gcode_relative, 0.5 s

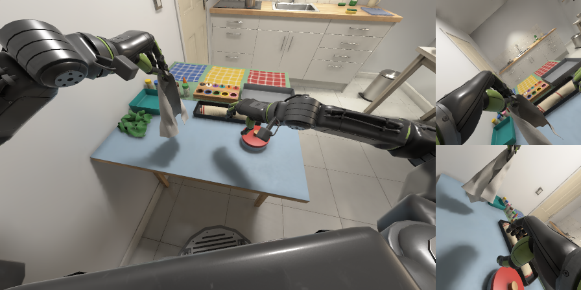R 460 -129 149, 30 22 -93, 75 54 37, 60, tips 15 9 125, 21 84 126, 4 84 126, -13 85 122, -28 87 109. L 514 82 328, 49 -28 -83, -71 41 -56, 0, tips 14 -41 125, 22 -52 126, 5 -51 125, -13 -47 122, -28 -49 110. Base. Camera 96 -11 517, 60 -9 -79, -14 -99 0

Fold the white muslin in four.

T1 G91 G1 X2.4 Y4.6 Z2.3 A3.1 B0.9 C-2.5 S46.0
T1 M100 (thumb) 0.0 7.5 -0.5
T1 M100 (index) 0.0 -3.6 -0.8
T1 M100 (middle) 0.0 -3.1 0.0
T1 M100 (ring) 0.0 -2.2 0.0
T1 M100 (little) -0.1 -3.1 0.0
T2 G91 G1 X2.6 Y-1.3 Z0.7 A0.0 B0.1 C1.2 S0.2
